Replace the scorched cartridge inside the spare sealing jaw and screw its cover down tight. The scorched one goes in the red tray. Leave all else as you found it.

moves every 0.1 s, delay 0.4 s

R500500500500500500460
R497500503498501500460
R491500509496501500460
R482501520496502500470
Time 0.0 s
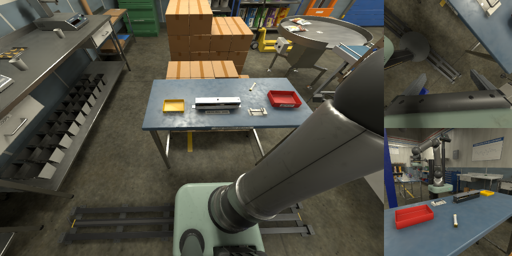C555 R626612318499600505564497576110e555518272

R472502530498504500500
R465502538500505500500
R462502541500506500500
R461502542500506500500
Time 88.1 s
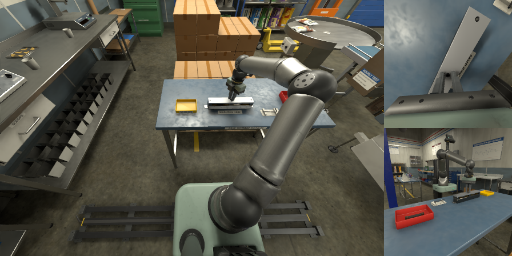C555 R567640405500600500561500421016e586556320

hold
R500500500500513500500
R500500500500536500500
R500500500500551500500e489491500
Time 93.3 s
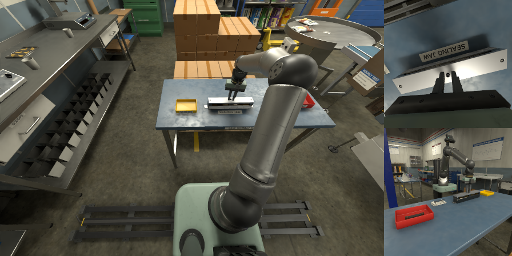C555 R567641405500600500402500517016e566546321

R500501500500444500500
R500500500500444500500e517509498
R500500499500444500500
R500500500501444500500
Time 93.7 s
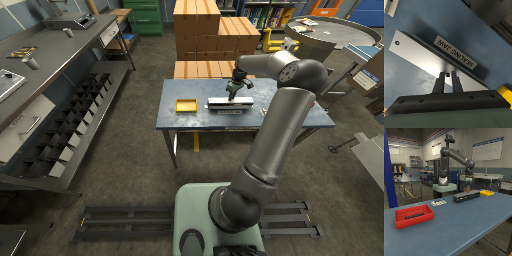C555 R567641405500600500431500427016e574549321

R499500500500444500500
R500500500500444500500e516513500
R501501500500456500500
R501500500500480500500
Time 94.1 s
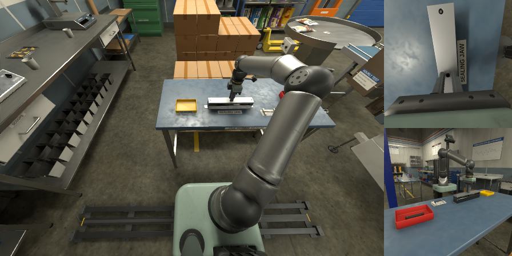C555 R567641405500600500511500401016e581553320

R499500500500495500484
hold
R500500500
hold
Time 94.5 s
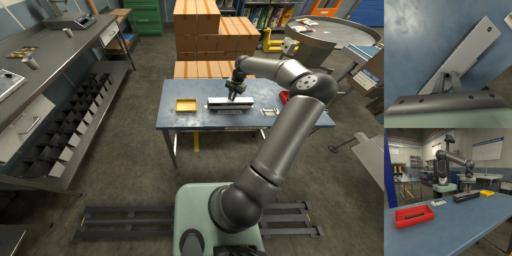C555 R567641405500600500573500432016e587557320

R500500500500514500500
R500500500500537500500
R500500500500551500500
R500500500500556500500
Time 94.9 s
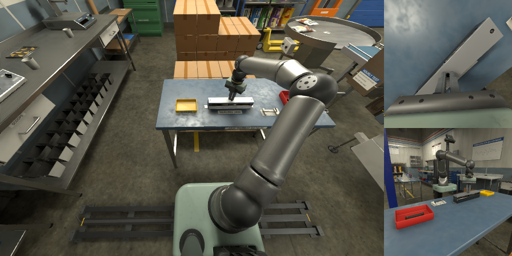C555 R567641405500600500574500433008e587557320

R500500500500556500500e487491500
R500500500500556500500
R500500500500556500500
R500500500499556500500
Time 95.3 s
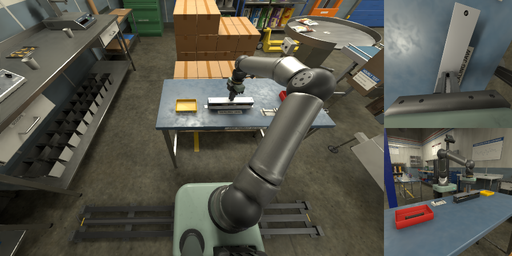C555 R567641405500600500535500406008e583554320

R500500500499557500500
R500500499500557500500e486493501
R500500499500556500500
R500500499499556500500
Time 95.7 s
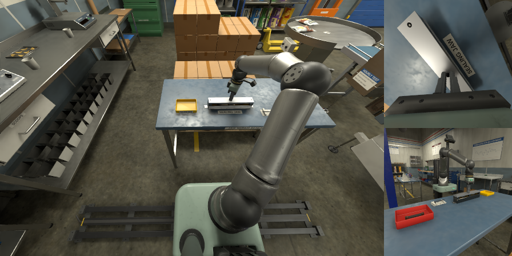C555 R567641405500600501442500419008e577550320

R500500499499556500500
R500500499499556500500
R500500499500556500500
R500500499500557500500e487497502
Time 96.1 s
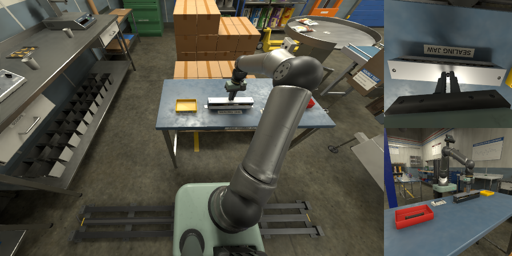C555 R567641405500600501402500482008e570547321

R500500499499556500500
R500500500499556500500
R500500500500556500500
R500500500500556500500
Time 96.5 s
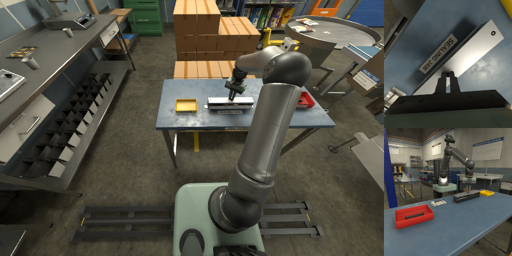C555 R567641405500600501430500572008e562545322

R500500500500556500500
R500500500500557500500e487500502
R500500500500557500500
R500500500500557500500
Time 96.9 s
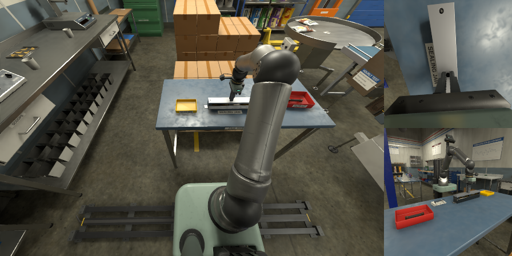C555 R567641405500600500499500600008e556544323

R500500500500544500500
R500500500500520500500
hold
hold
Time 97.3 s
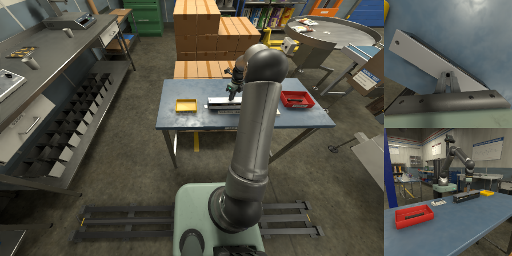C555 R567641405500600500583500556009e549544324

R500500500500500500510
R500500500500500500507
hold
hold
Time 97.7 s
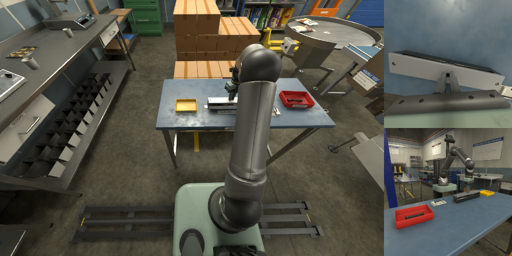C555 R567641405500600500595500531009e546544325

R500499500
R500495500
R501490500500499500500
R504485499501493499500
R509483497502483499500
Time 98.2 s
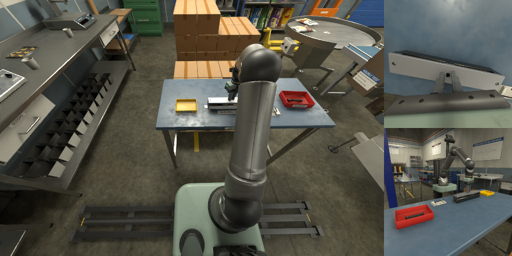C555 R567641405500600500595500531016e546544325

R516488494503469499500
R523495493505457498500
R527498492506450497500e527490483
R528499491506447496500
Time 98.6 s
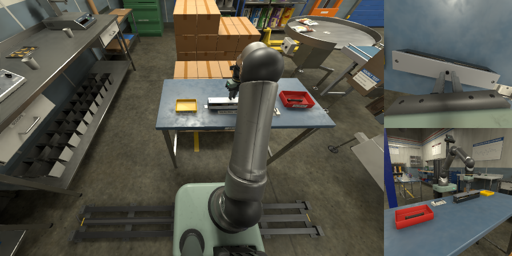C555 R568637404500600501594499535016e546543323

R529500491506447494500
R528500491506446493500
R528499491506446491500
R529499491506447490500
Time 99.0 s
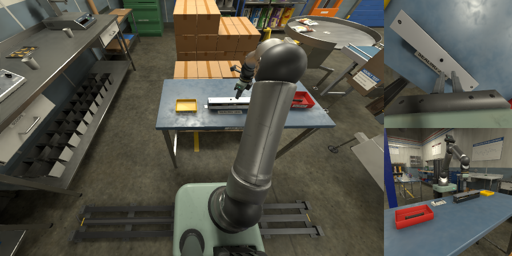C555 R575633402501600507565494576016e555538317

R528500490506447489500
R529500491506447487500e528499480
R529499491506448486500
R528500491505448485500
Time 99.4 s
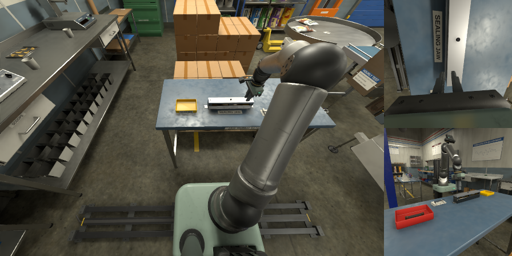C555 R588633398501599517487484598016e566535309

R528500491506448483500
R528500491506449482500
R529499490506450480500
R528500491506450479500e532510475
